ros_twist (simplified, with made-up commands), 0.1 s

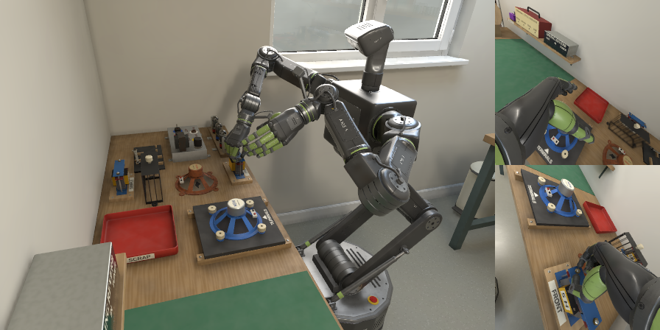R 460 -116 88, -1 -1 -100, 73 68 -1, 7, tips 18 31 106, 18 63 108, 7 44 74, -10 40 66, -21 39 59. L 499 173 322, 66 -51 -56, -61 -79 1, 96, tips 15 12 123, 21 -106 124, 4 -106 125, -13 -107 122, -28 -104 102. Base. Camera 751 971 698, -25 -84 -49, -96 28 2

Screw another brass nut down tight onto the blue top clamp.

right_twist: {linear: {x: 0.005, y: 0.003, z: -0.001}, angular: {x: 0.01, y: 0.02, z: 1.01}}
right_gripper: {position: 0.007}
right_thumb: {thumb_x: 0.000, thumb_y: 0.000, thumb_z: 0.000}
right_index: {index_x: 0.000, index_y: 0.000, index_z: 0.000}
right_middle: {middle_x: 0.000, middle_y: 0.000, middle_z: 0.000}
right_ring: {ring_x: 0.000, ring_y: 0.000, ring_z: 0.000}
right_little: {little_x: 0.000, little_y: 0.000, little_z: 0.000}
left_twist: {linear: {x: 0.000, y: 0.000, z: 0.000}, angular: {x: 0.00, y: 0.00, z: 0.00}}
left_gripper: {position: 0.096}
left_thumb: {thumb_x: 0.000, thumb_y: 0.000, thumb_z: 0.000}
left_index: {index_x: 0.000, index_y: 0.000, index_z: 0.000}
left_middle: {middle_x: 0.000, middle_y: 0.000, middle_z: 0.000}
left_ring: {ring_x: 0.000, ring_y: 0.000, ring_z: 0.000}
left_little: {little_x: 0.000, little_y: 0.000, little_z: 0.000}
cmd_vel: {linear: {x: 0.000, y: 0.000}, angular: {z: 0.00}}
